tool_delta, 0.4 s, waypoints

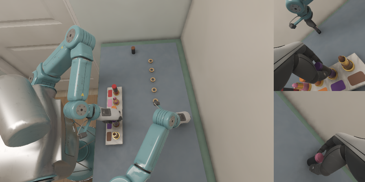R 186 753 190, 0 100 0, 97 0 23, 20, tips 15 22 125, 15 72 125, 6 44 74. L -127 701 181, 0 100 0, -97 0 -23, 10, tips 15 -29 124, 15 -64 125, 7 -44 63. Base. Camera 799, -3 90 44, 100 3 0

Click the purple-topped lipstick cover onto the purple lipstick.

R500500500500500499501t500499500i500500500m500500500 L501500502503500500504t500503500i500497500m500500500 B500500500
